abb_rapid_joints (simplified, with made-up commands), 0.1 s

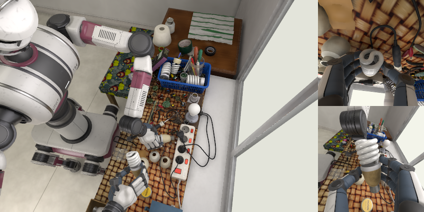R joints 62 76 121 110 -39 -49 -9, 526 -219 212, 17 90 -41, 94 -2 34, 39, tips 0 -28 145, 23 29 147, 0 29 146, -23 26 146. L joints 103 1 63 95 63 75 -148, 557 -31 40, 39 13 -91, -33 94 0, 43, tips 0 30 145, 23 -28 146, 0 -31 146, -23 -28 146. Torso joints 138. Camera 653 -330 947, -12 47 -88, 98 20 -2
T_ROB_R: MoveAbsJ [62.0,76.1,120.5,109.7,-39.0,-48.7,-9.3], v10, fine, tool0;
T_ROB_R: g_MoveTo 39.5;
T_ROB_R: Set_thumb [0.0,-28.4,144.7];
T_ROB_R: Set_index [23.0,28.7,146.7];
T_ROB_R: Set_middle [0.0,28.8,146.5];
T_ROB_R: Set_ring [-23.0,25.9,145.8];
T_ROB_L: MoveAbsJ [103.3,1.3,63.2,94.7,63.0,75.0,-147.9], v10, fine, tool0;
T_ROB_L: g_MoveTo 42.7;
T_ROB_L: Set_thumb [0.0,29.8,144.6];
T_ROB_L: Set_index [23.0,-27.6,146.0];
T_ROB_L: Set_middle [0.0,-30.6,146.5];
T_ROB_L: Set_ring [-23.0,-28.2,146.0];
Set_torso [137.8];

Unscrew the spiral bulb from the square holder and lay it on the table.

T_ROB_R: MoveAbsJ [62.0,76.1,120.5,109.8,-38.9,-48.7,-9.4], v10, fine, tool0;
T_ROB_R: g_MoveTo 24.7;
T_ROB_R: Set_thumb [0.0,-19.2,142.3];
T_ROB_R: Set_index [23.0,22.6,145.5];
T_ROB_R: Set_middle [0.0,22.6,145.5];
T_ROB_R: Set_ring [-23.0,23.0,145.1];
T_ROB_L: MoveAbsJ [102.9,1.2,62.9,94.4,62.7,74.7,-147.8], v20, fine, tool0;
T_ROB_L: g_MoveTo 27.7;
T_ROB_L: Set_thumb [0.0,18.2,141.7];
T_ROB_L: Set_index [23.0,-22.4,144.7];
T_ROB_L: Set_middle [0.0,-24.5,145.5];
T_ROB_L: Set_ring [-23.0,-22.5,144.5];
